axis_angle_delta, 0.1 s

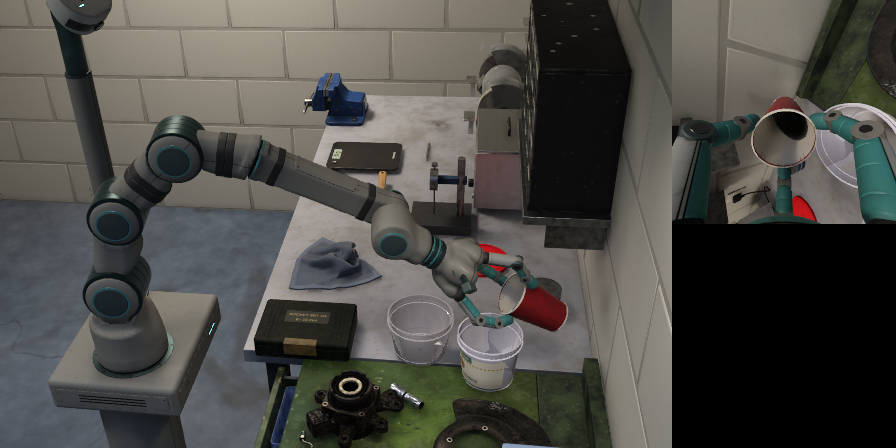R 818 55 212, 82 13 -56, -57 21 -79, 77, tips 0 -47 178, 43 25 178, -42 25 178. Camera 729 -1284 1236, -16 83 -54, 99 16 -5

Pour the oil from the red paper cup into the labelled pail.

position: -0.2 0.0 -0.4; rotation: 0.18 -0.98 0.00 4.9; gripper: 6.3; thumb: 0.0 0.7 -0.2; index: -0.9 -0.5 -0.2; middle: 0.8 -0.4 -0.2
